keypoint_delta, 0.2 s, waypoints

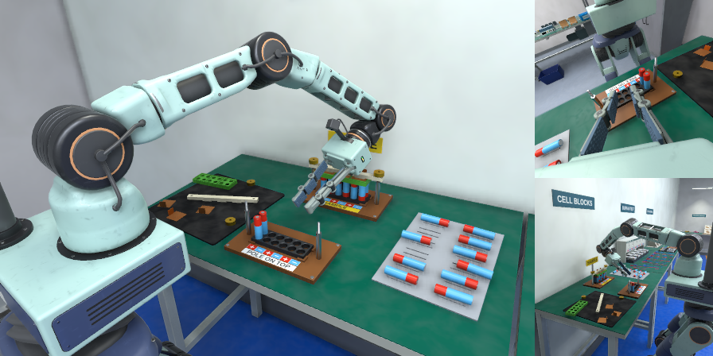R 64 415 730, -68 49 -54, -62 0 78, 29. Base. Camera 1300, -3 44 90, 100 6 0

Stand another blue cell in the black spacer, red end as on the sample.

R525495506549509476532509459 B500500500
